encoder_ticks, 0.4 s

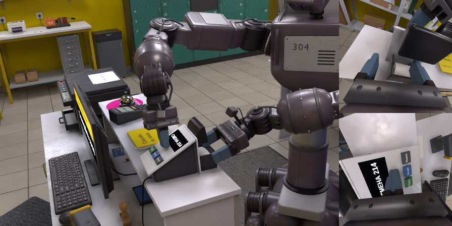R joints 88 69 -93 79 -71 61 -18, 694 -350 99, 18 18 -97, 67 -74 -1, 0. L joints 84 17 -87 82 6 -33 96, 634 -228 65, 62 -71 -35, -71 -69 13, 75. Torso joints 275. Camera 1548 103 585, -83 -42 -38, -42 91 -8
3052,2829,994,2951,1238,2742,1843,0,3003,2240,1055,2981,2112,1678,3135,75,275

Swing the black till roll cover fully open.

3031,2818,987,2944,1230,2716,1840,0,3047,2206,1014,2911,2211,1715,3109,75,273
